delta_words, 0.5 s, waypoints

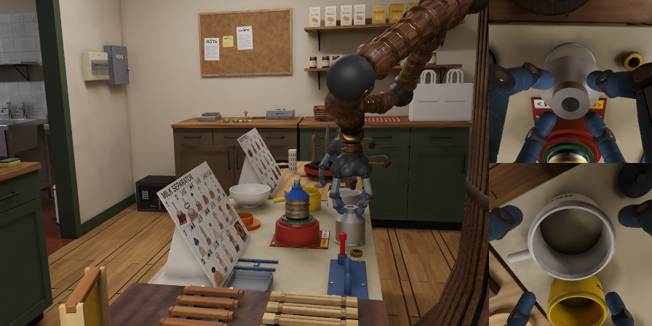R 377 423 1782, 0 100 0, -99 0 -14, 147, tips 0 -83 179, 83 0 179, 0 84 179, -83 0 179. L 331 438 1470, 0 100 0, 55 0 -83, 59, tips 0 39 179, 40 0 179, 0 -39 179, -40 0 179. Base. Camera 1337, -1 19 98, 100 3 0

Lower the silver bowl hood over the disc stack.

R right 0 open 1t500501500i500500500m500500500r500500500 L down 1 tipaway 0 close 22t500488500i488500500m500512500r512500500 B500500500
